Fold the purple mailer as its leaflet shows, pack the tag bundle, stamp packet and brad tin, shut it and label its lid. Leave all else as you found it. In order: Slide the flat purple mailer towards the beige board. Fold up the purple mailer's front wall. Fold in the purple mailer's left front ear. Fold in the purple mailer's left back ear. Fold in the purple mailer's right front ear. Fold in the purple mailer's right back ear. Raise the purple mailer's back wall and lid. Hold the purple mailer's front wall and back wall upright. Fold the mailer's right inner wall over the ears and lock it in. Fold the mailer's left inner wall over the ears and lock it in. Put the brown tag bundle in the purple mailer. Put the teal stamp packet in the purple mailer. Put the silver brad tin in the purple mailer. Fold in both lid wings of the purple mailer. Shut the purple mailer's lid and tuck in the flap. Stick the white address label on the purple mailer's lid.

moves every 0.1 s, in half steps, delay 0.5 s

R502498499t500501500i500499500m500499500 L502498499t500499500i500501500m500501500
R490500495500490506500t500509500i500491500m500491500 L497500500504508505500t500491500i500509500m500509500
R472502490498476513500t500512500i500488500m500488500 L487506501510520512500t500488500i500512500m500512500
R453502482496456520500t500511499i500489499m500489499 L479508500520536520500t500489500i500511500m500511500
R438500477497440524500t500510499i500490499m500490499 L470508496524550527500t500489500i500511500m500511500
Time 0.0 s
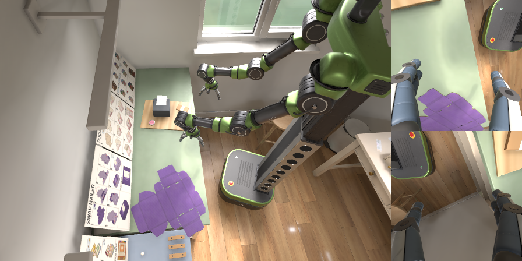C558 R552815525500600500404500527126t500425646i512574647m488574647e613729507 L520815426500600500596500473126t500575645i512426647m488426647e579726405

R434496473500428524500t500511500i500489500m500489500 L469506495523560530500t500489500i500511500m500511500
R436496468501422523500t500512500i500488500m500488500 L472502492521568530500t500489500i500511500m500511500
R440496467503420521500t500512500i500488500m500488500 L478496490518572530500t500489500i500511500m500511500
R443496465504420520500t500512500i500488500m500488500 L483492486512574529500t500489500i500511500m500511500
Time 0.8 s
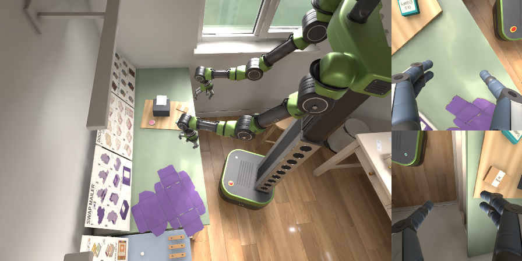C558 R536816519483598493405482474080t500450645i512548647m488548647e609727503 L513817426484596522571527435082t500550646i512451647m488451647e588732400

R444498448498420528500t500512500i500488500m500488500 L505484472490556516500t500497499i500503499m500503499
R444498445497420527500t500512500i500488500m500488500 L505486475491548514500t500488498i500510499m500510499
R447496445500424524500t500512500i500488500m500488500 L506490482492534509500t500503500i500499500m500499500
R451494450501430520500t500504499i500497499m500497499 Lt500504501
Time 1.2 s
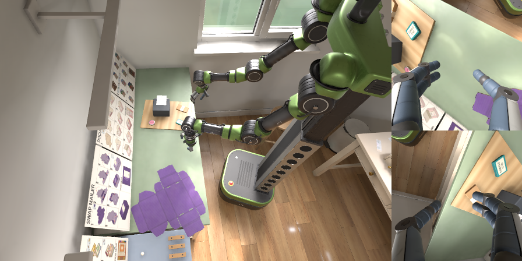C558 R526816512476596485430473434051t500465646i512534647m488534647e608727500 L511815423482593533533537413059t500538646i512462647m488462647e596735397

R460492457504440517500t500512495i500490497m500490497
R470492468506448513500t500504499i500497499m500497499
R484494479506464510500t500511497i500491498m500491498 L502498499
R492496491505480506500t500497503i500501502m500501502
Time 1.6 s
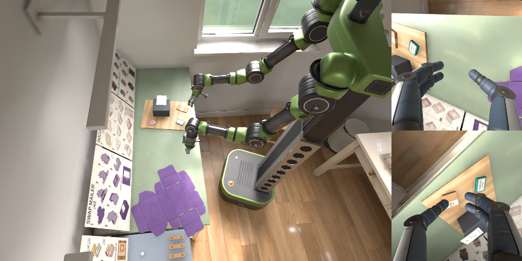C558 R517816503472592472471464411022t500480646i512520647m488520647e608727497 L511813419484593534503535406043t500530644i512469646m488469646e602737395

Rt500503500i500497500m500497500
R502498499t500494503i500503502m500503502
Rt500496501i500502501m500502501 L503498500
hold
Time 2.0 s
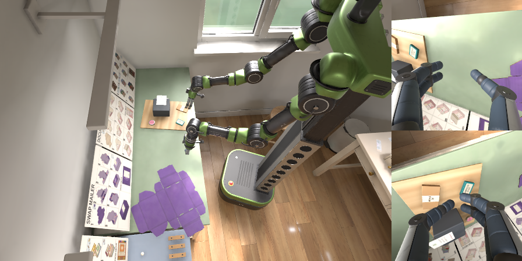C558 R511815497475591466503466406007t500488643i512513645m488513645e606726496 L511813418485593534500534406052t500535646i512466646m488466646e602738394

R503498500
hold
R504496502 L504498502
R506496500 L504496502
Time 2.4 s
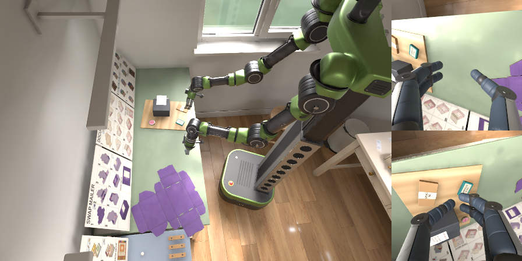C558 R510815496475591466507467406010t500486645i512513646m488513646e606726496 L511813418485593534500534406052t500535646i512466646m488466646e602738394

hold
hold
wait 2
B502503504
B507511516
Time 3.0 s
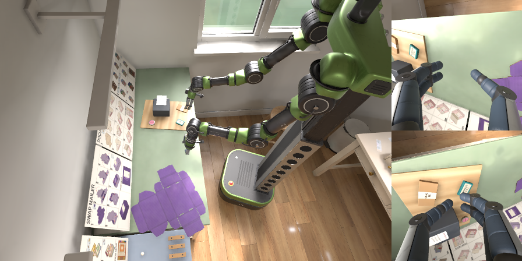C558 R510814496475591467507467406012t500484645i512514647m488514647e607726496 L512813418485593534500534406052t500535646i512466646m488466646e603738394

B513522531
B519534546
B524543558
B527550568
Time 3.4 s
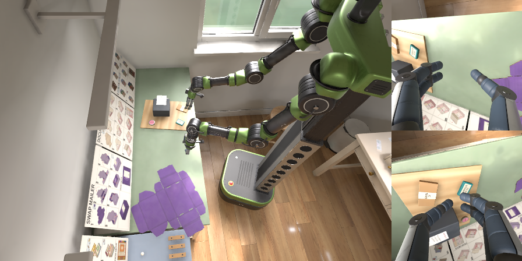C558 R510814496475591466507467406012t500484645i512514647m488514647e606726495 L512812418484593533500534406052t500535646i512466646m488466646e602738394

B528553573
B528554574
B527551571
B525546565
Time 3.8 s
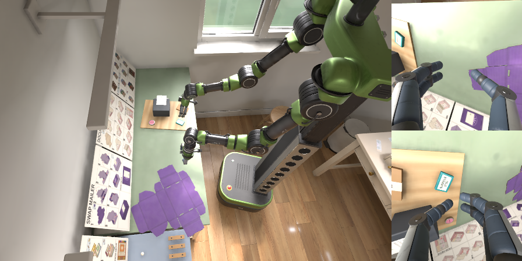C558 R494814467479591463519467408012t500484645i512514647m488514647e588726477 L505812390480593531512534407052t500535646i512466646m488466646e597737377

B521539555
B516530541
B511519526
hold
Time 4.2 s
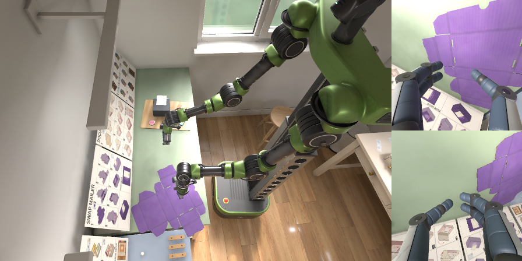C558 R474815411488591460538467413012t500484645i512514647m488514647e565726443 L501813338475593527531534411052t500535646i512466646m488466646e595738346

hold
hold
hold
hold
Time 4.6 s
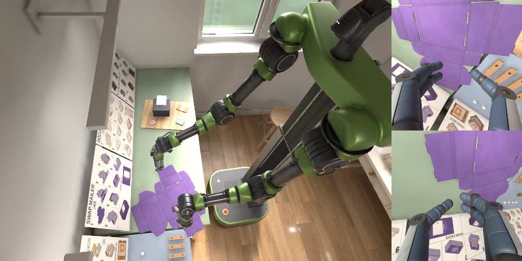C558 R468815376493591459548468419012t500484645i512514647m488514647e555726420 L504813307471593524542535416052t500535646i512466646m488466646e597738327

hold
hold
hold
hold
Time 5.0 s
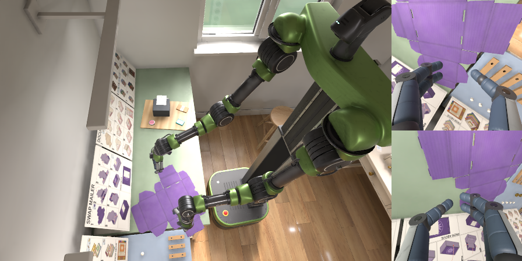C558 R469814377493591458549467419012t500484645i512514647m488514647e555726419 L505812308471593523542534416052t500535646i512466646m488466646e597738327

hold
hold
hold
hold
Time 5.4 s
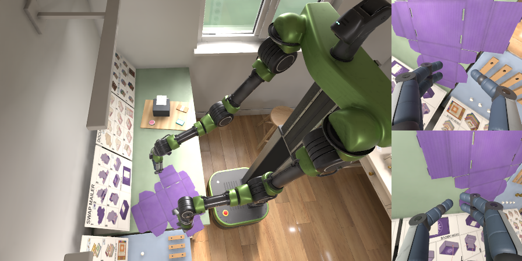C558 R468814376493591459549467419012t500484645i512514647m488514647e554726419 L504813307471593523543534416052t500535646i512466646m488466646e596738327

R502500499 L502500499
R503510500e496508498 L503510500e496510498
R504526502e496526498 L503526500e497528500
R503544503e495540497 L503546503e496544498
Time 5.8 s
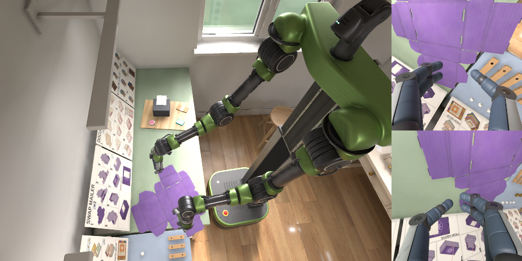C558 R468814376493591459549467419012t500484645i512514647m488514647e554726419 L505812307471593523543534416052t500535646i512466646m488466646e597738327

R501558502e492546497 L501560502e493550498
R501560502e490546495 L501562502e493552498
R501558502e492548497 L501556502e494552500
R501552502e496550498 L501550502e497552500
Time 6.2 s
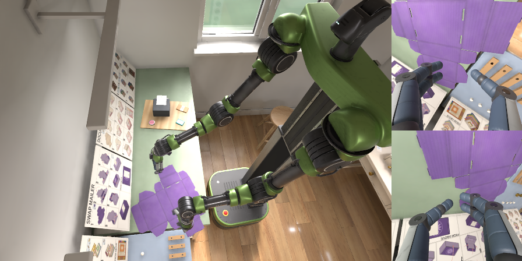C558 R468816376493591459549467419012t500484645i512514647m488514647e554727419 L505814307471593523543534416052t500535646i512466646m488466646e596739327

R501540502e501554502 L501540502e500554500
Re501540502 Le499538498
hold
R503500500
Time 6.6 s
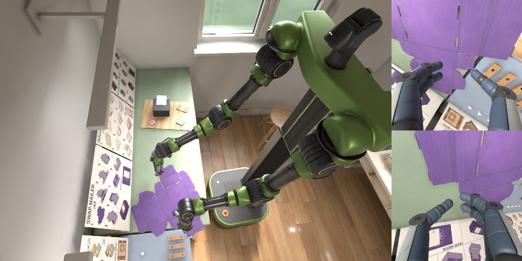C558 R468826376493591459549467419012t500484645i512514647m488514647e554736419 L505824307471593523543534416052t500535646i512466646m488466646e596748327

L503500500
hold
hold
hold
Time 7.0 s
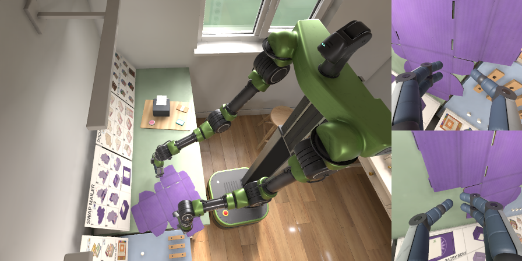C558 R468831376493591459549467419012t500484645i512514647m488514647e554743419 L504829307471593523543534416052t500535646i512466646m488466646e597755327

R499516498 L500518497
R498532494500498500500 L499534493
R499538496 L500540494
R502532499 L500534500
R508520503 L504520510
R516508510 L506508519
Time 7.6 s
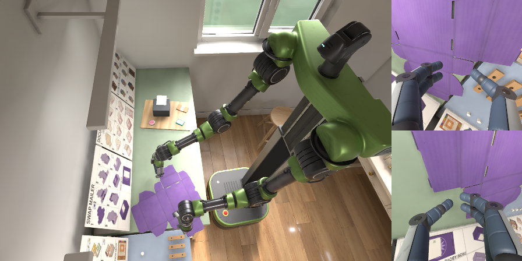C558 R468832376493591459549467419012t500484645i512514647m488514647e554743419 L505830307471593523543534416052t500535646i512466646m488466646e596755327

R524500522498504501500 L505500527498502501500
R533498535500508500500 L506498532498506501500
R538498549500512500500 L506500540500512500500
R541498557500514500500 L508502546502514499500t500493499
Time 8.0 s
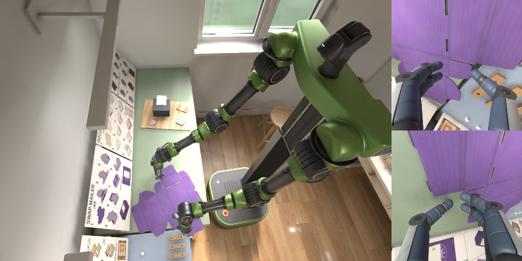C558 R468837375493591459549467419012t500484645i512514647m488514647e550740417 L504835306471593523543534416052t500535646i512466646m488466646e595754326

R546500566500516500500 L509502556502516499500t500488499
R549500572500518500500 L511504565504516499500t500483499
R554498575500520500500 L513504573506518498500t500476499
R557498578498520501500 L516506579507518496500t500467499
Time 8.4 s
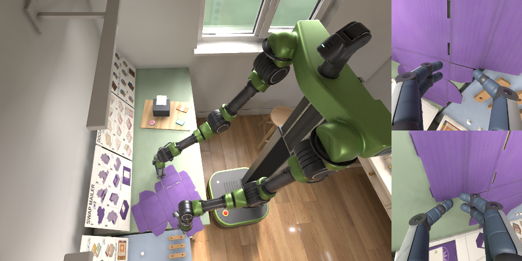C558 R471838378492591459548467419012t500485645i512514647m488514647e554743419 L504836309471593523541534415058t500541646i512466646m488466646e595755327

R558498579498520501500 L518506585509516498500t500457498
R559498581498520501500 L518506591510514496500t500446498
R560498578500520500500 L517506596511512498500t500436498
R493498495500496500500 L502494506498500501500t500440502i500486500m500486500 B500500500
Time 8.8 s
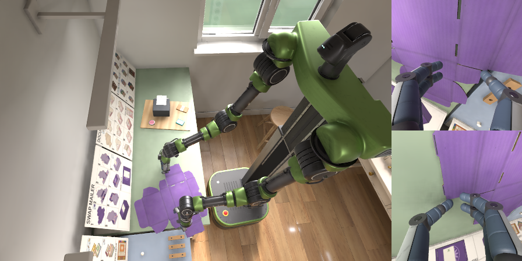C558 R479838388488591460540468414012t500485645i512514647m488514647e569752428 L504836315473593523531531410077t500560644i512466646m488466646e597755329

Lt500437505
L497502469500488500500t500475497i500489500m500489500
Lt500516502
R498500491500500500500 Lt500524503
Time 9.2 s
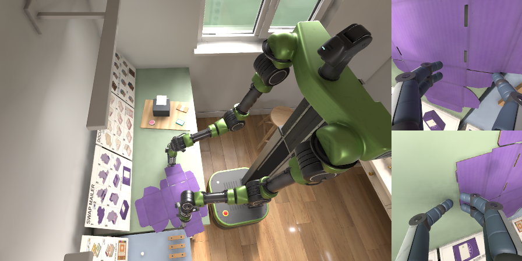C558 R487838399484591462531468411012t500485645i512514647m488514647e580756433 L505836320476594524519529406095t500578639i512466646m488466646e599756331

R503498495 Lt500521502
Lt500511500
Lt500508500
Lt500506500
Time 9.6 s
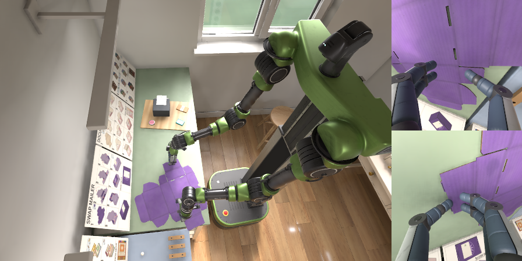C558 R486838400484591461532467411013t500484645i512514647m488514647e578755433 L505835323476594523518528406054t500524643i512453646m488453646e599756331

Lt500505500
R500494500 L501496502t500494500i500507500m500507500
R502484499 L502486499t500488500i500512500m500512500
R498476491500498500500 L502478493507498502500i500512500m500512500
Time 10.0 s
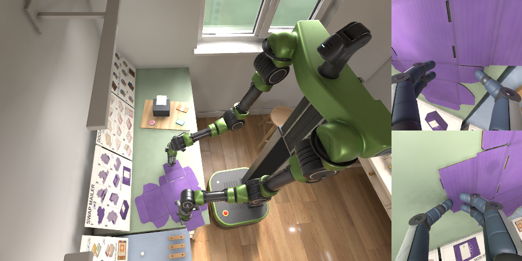C558 R486838398484591461532468411012t500484645i512514647m488514647e578755432 L505835321476594524520529406076t500546645i512452646m488452646e599756330

R485482476500494500500 L506478479522492507500t500496500i500504500m500504500
R470490460500490500500 L511486464537488513500t500499500i500501500m500501500
R461498449500486500500 L515496453548484516500t500494499i500504499m500504499
R457500444500486500500 L515498450553482518500t500485497i500511498m500511498
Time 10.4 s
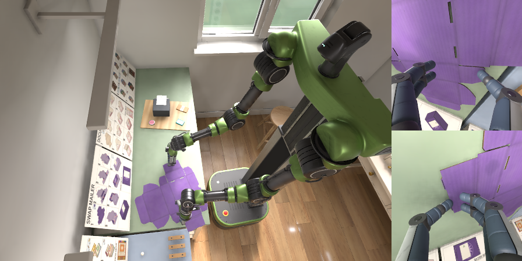C558 R486838398484591461532467411012t500484645i512514647m488514647e578755432 L505835321476594524520529406073t500546646i512456646m488456646e599756330

R457500442500486500500 L514500449555482518500t500498500i500502500m500502500
R464502449500488500500 L513502457548484516500t500504501
R478510469 L510508472530490511500
R495516488 L506514492
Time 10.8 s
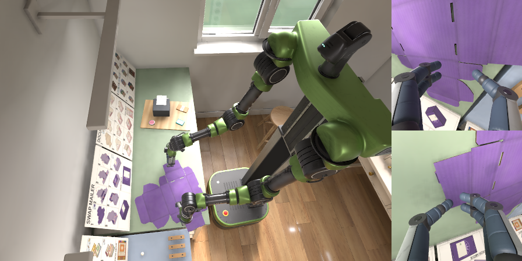C558 R483835394486591461535467412012t500484645i512514647m488514647e573754429 L506832318471589535522542412058t500538646i512463646m488463646e602756328

R510514502498498501500 L505512509504498502500t500501500
R519506513498500501500 L503506519
R527500525498504501500 L504500526500504500500
R533500538500510500500 L503500531500510500500
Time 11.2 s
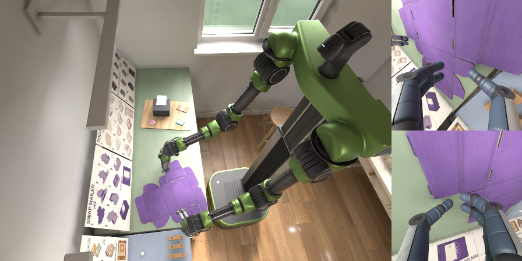C558 R476836385489591460542467415012t500484645i512514647m488514647e563749424 L508832310459572556525568431050t500534645i512467646m488467646e603756324

R540500550500514500500 L502500538500516500500
R545500559500518500500 L500500543500518500500
R552500566500520500500 L499498548500520500500
R556498568500520500500 L499498551500520500500
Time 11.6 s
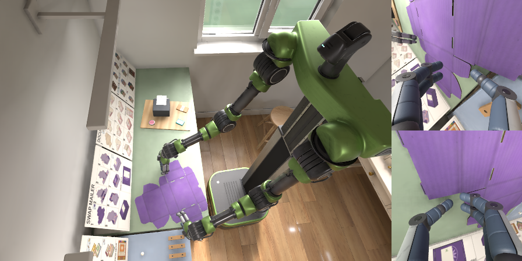C558 R477838385489591459543467416012t500484645i512514647m488514647e565750425 L508834311457569558525571434051t500535645i512466646m488466646e603756324

R560500570500520500500 L499498554501520502500t500502500
R559500568500520500500 L498498555501520502500
R556500565500520500500 L499498554501520502500
R553500558500520500500 L501498550500520500500t500502501
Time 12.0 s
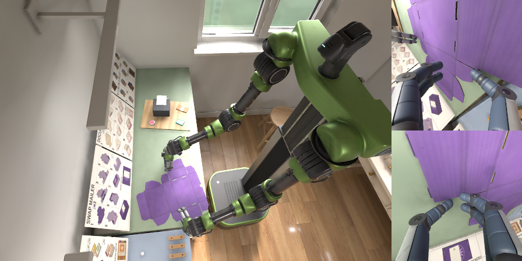C558 R483838393486591460536467412012t500484645i512514647m488514647e575754430 L508834317462569561519571432051t500535645i512466646m488466646e603756325

R546500550500516500500 L501500544500516500500t500501501
R536498538500512500500 L499498533500512500500
R517496522500508500500 L497498515
R501490510 L496490501
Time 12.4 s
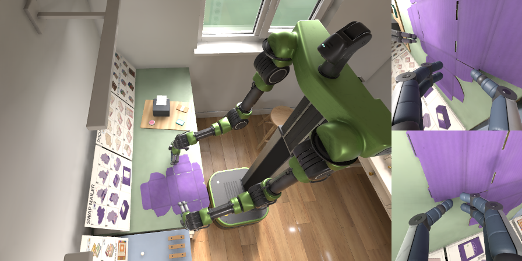C558 R493838404481591462525467409012t500484645i512514647m488514647e587757436 L508834326469569565511571430052t500536645i512466646m488466646e602756326

R491478502 L496478493
R494472490499500498500 L500472503503494500500
R502474466493498495500 L512478532504480499500t500499499
R513482439488496492500 L530488562509462498500
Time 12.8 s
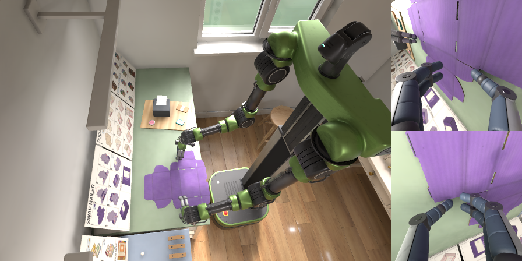C558 R500838412478591464517467407012t500484645i512514647m488514647e595758439 L508834333475569568505571429052t500536646i512466646m488466646e601756327

R523486414484494490500 L551494577509446498500
R531486399480492489500 L570494574509438495500
R538484391477492486500 L588492564507434496500
R539484392478492484500 L601488555507436496500
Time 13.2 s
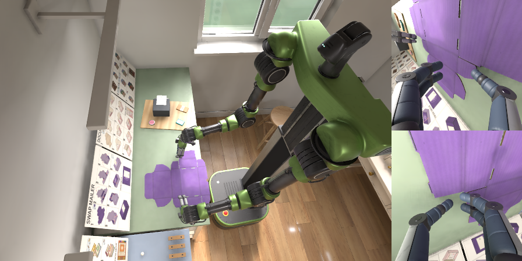C558 R499835412478591464515467407012t500484645i512514647m488514647e595758439 L507831333475569568506571430053t500536646i512466646m488466646e602756327

R540484399481492484500 L612490546506438498500
R539484411483490486500 L609490546507440496500
R536484426484492488500 L599496550513442494500
R528488444488494489500 L583500555519442491500
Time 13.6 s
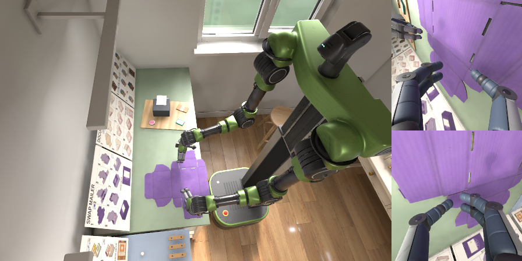C558 R502833397484588455516457411012t500484645i512514647m488514647e593758437 L515830345457567560527573438052t500535645i512466646m488466646e621758332

R517492467 L564504561528442489500
L548502562531440487500
L542500554531442484500
R503500500 L544496541530446482500
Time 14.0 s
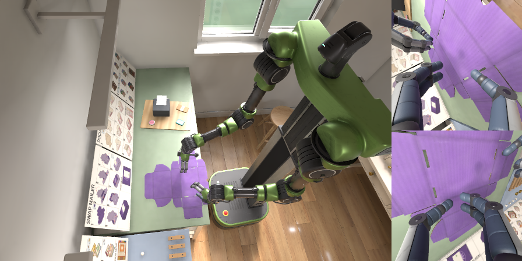C558 R509830381494583445516447417012t500484645i512514647m488514647e590758435 L532828352439567543549574454052t500535645i512466646m488466646e643756330

L549494526522452483500
L546494513517462486500
L532496507
L515498503505490496500
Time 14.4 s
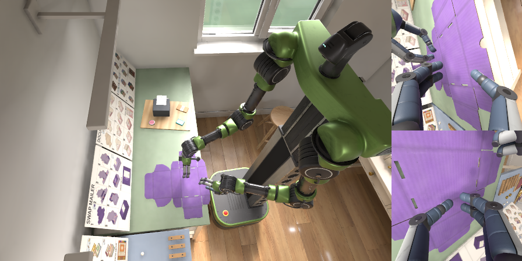C558 R511829375498581442516443419012t500484645i512514647m488514647e589758434 L543828362431566530564575485052t500535645i512466646m488466646e649754323

hold
hold
hold
R500520500 L502512499
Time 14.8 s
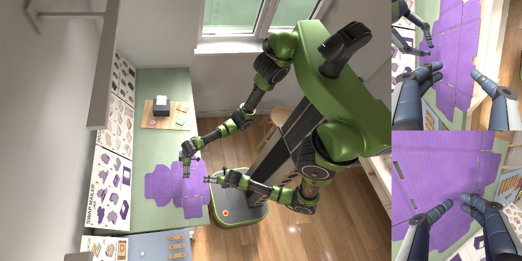C558 R511829375498581442516443420012t500484645i512514647m488514647e590758434 L550828366430569520572569512052t500535645i512466646m488466646e652752318

R502540499500498500500 L500526497
R502548499 L499538496498502501500
R500540500 L496542495
R501530502 L492542497
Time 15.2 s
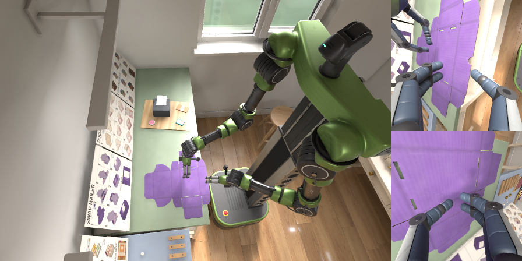C558 R511829375498581442516443420012t500484645i512514647m488514647e589758434 L551828366431570519572568515052t500535645i512466646m488466646e652752318

R503524503 L486542496
R507520505 L480534496
R507520505 L475524495
R508518503t500495502 L472512495
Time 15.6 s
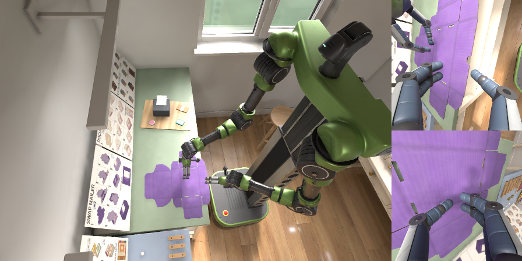C558 R511835374499581442516443420012t500484645i512514647m488514647e588757433 L551832365431569519572568514052t500535645i512466646m488466646e651753319

R508516501499500498500t500493504 L473504497
Rt500490505 L479492497
Rt500488505 L487482498
Rt500485506 L492472499
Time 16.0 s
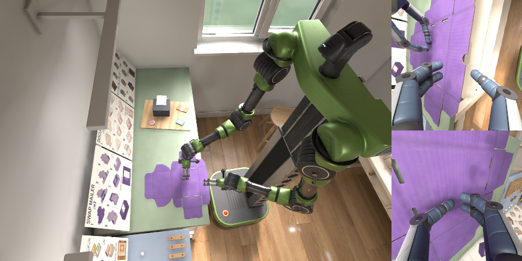C558 R511838375498581442517443420008t500489643i512514647m488514647e587757433 L548839365430569519572568514052t500535645i512466646m488466646e647754322

Rt500483506 L493470498
Rt500482507 L492468499
Rt500480507 L490466498t500498500
R507512499t500479507 L485462497t500496500
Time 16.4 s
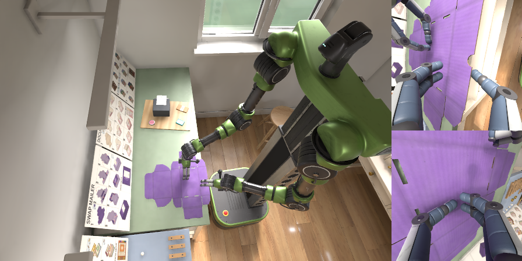C558 R511839375498581441516442420004t500493642i512514647m488514647e587757433 L544839364430569519572568513052t500535645i512466646m488466646e644755323

Rt500478507 L476456497t500495500
Rt500476507 L462454496t500493500
Rt500475507 L451456495t500492500
Rt500474506 L439466494498500501500
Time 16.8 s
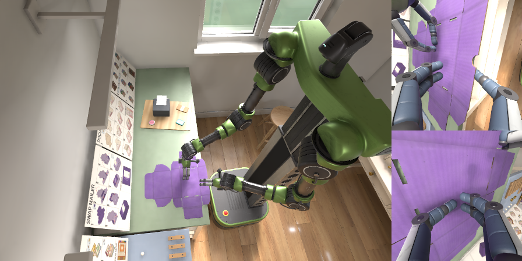C558 R511839375498581441517442420005t500492643i512514647m488514647e587757433 L543835364431569519572568513055t500539645i512466646m488466646e645755323

Rt500474506 L432478492t500490499
Rt500473506 L432494492
Rt500472506 L435508493t500491499
L444518493
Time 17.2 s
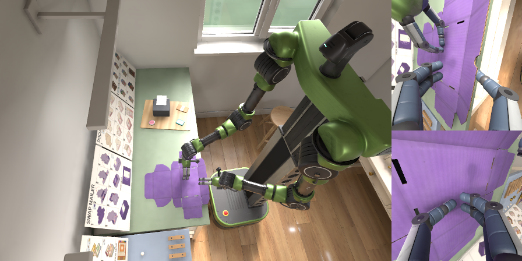C558 R511838375498581441517442420007t500490644i512514647m488514647e587757433 L539828363431570519572568513057t500540646i512466646m488466646e644756325

Rt500470505 L455522494
Rt500470505 L468520496
Rt500469505 L483514499
Rt500469505 L507494502t500498500
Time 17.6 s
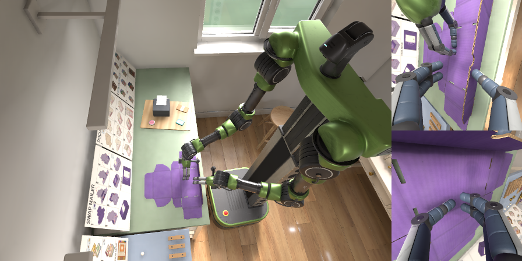C558 R511838375498580441517442420008t500489644i512514647m488514647e587757433 L529825362431569519572568513053t500536646i512466646m488466646e636757328

Rt500469505 L531480505
Rt500469505 L563484509t500500501
Rt500468505 L584498512
Rt500467506 L572508509t500502500
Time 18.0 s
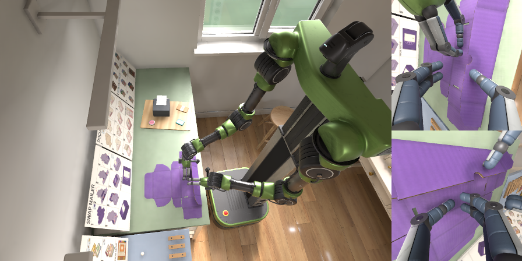C558 R511838374498580440517442421010t500487644i512514647m488514647e587757433 L524828362431570519572568513048t500532645i512466646m488466646e631758330

Lt500503500
Rt500466505 Lt500503500
Lt500503500
L500502503
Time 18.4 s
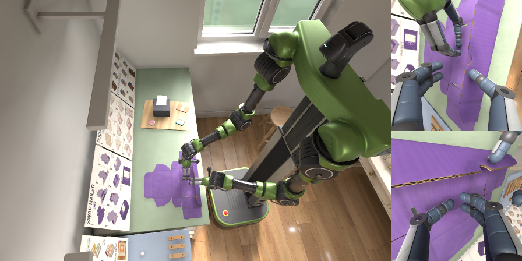C558 R511838374498580440517442421010t500487644i512514647m488514647e587757433 L530825362431570518572568513048t500531645i512466646m488466646e639757327

Rt500466505
hold
L507496499502504496500
Rt500465505 L520486499502508490500
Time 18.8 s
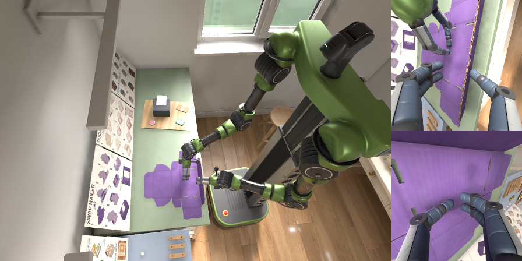C558 R511838374498580440517442421010t500486645i512514647m488514647e587757433 L537826363430569518571569513051t500534645i512466646m488466646e643756325

L531480487506520482500
L533476471505532475500
L534476444505540472500
L538476419500544473500
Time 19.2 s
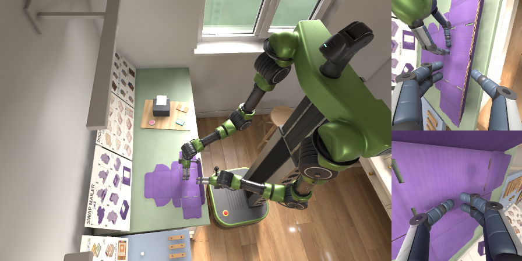C558 R511838374498580440517442421010t500486645i512514647m488514647e587757433 L537826363430569519571569513052t500535645i512466646m488466646e643756325

L544482395494544478500
L551490379487542485500
L540508381480542499500
L514528398479544516500
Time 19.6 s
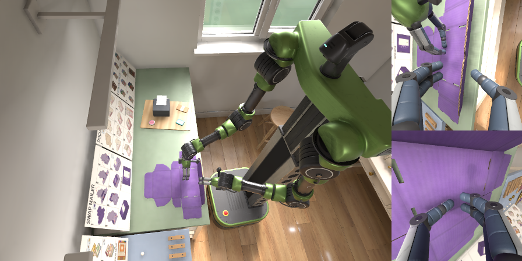C558 R511838374498580440517441421011t500486645i512514647m488514647e587757433 L542823360441575528579561505052t500535645i512466646m488466646e644756328

L484544429485546529500
L456548467496544538500
L447540491503540537500
L452530497508534533500
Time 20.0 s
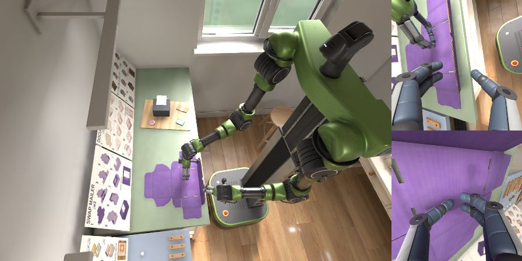C558 R511838374498580440517441421011t500486645i512514647m488514647e587757433 L550821343458582539584551483052t500536645i512466646m488466646e644756335

L465518509507526523500
L475510529
L470502539501506504500
L460494530
